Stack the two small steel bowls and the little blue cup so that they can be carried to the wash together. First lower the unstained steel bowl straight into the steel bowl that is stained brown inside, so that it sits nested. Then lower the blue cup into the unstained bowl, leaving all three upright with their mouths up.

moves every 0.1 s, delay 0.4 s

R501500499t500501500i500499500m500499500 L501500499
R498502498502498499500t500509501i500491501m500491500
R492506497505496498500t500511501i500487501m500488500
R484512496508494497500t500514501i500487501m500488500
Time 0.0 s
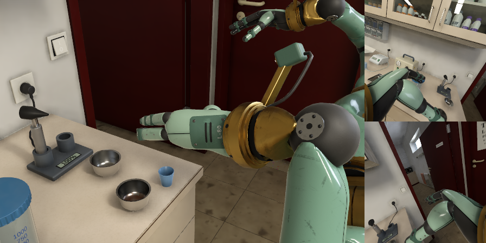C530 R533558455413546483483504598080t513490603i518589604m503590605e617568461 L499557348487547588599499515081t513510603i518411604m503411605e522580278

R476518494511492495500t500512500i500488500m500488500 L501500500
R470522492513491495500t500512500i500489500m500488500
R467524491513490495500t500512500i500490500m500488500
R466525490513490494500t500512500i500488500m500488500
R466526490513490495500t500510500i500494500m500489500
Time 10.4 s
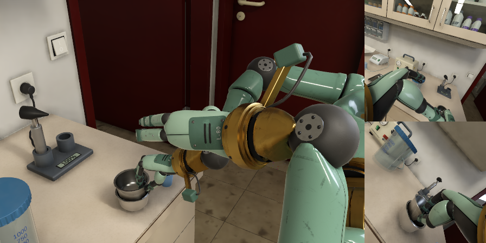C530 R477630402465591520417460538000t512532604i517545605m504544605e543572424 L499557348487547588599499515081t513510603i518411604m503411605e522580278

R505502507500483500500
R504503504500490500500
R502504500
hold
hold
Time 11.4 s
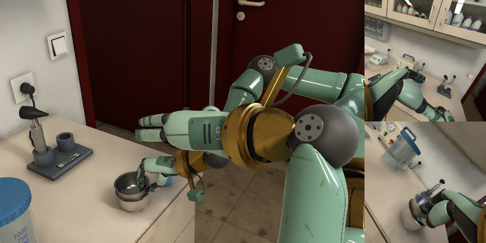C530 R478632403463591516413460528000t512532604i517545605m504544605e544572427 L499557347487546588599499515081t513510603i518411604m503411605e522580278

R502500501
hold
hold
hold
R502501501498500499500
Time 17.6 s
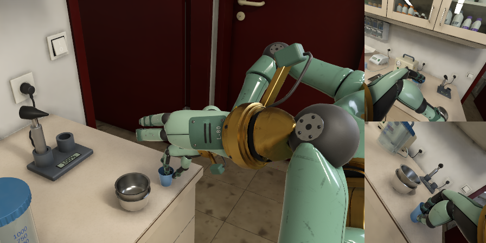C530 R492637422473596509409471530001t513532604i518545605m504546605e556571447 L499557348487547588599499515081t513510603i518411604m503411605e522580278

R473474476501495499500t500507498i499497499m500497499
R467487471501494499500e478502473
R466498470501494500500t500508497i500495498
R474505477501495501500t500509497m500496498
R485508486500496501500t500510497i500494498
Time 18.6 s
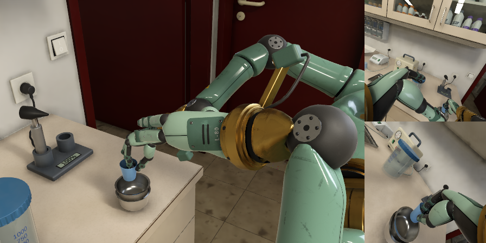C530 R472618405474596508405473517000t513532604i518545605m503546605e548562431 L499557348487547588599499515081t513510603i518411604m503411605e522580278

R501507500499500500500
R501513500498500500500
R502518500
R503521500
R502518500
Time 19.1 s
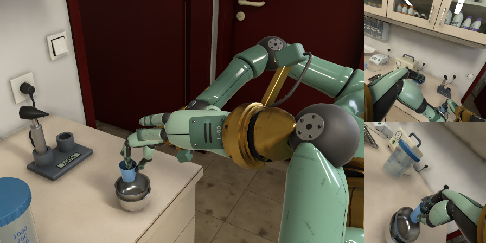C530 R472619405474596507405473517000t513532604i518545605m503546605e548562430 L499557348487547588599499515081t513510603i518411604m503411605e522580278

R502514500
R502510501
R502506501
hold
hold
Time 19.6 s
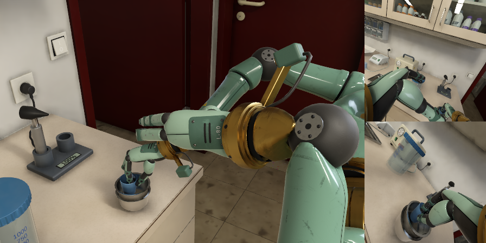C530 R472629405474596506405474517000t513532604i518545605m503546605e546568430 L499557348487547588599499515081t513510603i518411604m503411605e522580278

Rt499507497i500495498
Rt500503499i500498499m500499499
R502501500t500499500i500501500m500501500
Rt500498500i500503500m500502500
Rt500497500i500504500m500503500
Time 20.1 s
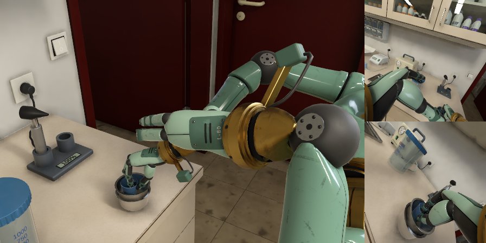C530 R472631405474596506405473518000t513532604i518545605m503546605e545570430 L499557348487547588599499515081t513510603i518411604m503411605e522580278

Rt500496500i500505500m500504500
Rm500504500
hold
Rm500501500
R504496500
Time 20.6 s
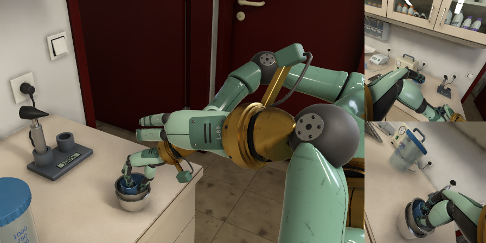C530 R472632405474596506405473518006t513529604i518548605m503549605e545570430 L499557348487547588599499515081t513510603i518411604m503411605e522580278

R505492500
R504489500
R503487501i500501500
R503481501500500501500
R506473500500500502500t500496500i500505500m500504500
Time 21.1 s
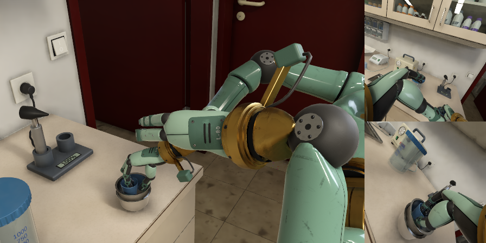C530 R472630405474596506405473517011t513527604i518551605m503552605e545570430 L499557348487547588599499515081t513510603i518411604m503411605e522580278

R513467500500500502500t500488500i500513500m500512500e510481507
R519464501500500503500t500480500i500520500m500516500
R524466502501500503500t500480500i500519500m500518500
R525472501501500503500m500513500
R520480501m500508500
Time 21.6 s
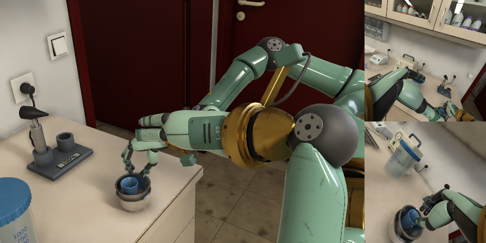C530 R474619405472596506406472517016t513525605i518554605m503554605e548563431 L499557348487547588599499515081t513510603i518411604m503411605e522580278

R514487501500500501500
R508494500500500501500
hold
R501500501
hold
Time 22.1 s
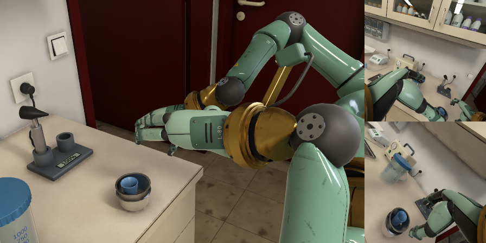C530 R485604405467594507407466517059t513504605i518575605m503575605e557551437 L500557348487547588599499515081t513510603i518411604m503411605e522580278

hold
hold
hold
R502500500
hold
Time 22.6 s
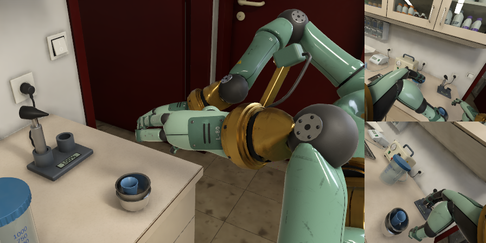C530 R486603405467594507408466517060t513503605i518575605m503576605e558550437 L499557348487547588599499515081t513510603i518411604m503411605e522580278

hold
hold
hold
hold
hold
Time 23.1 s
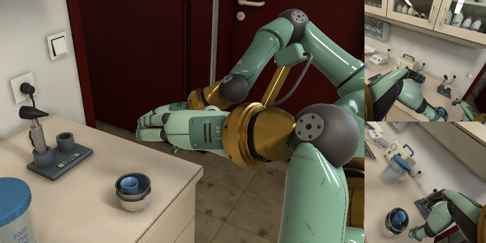C530 R486603405467594507408466517060t513503605i518575605m503576605e558550437 L499557348487547588599499515081t513510603i518411604m503411605e522580278

hold
hold
hold
hold
hold
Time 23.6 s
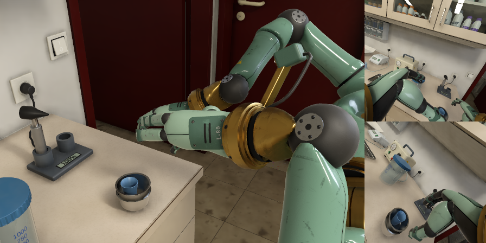C530 R486603405467594507408466517060t513503605i518575605m503576605e558550437 L499557348487547588599499515081t513510603i518411604m503411605e522580278

done
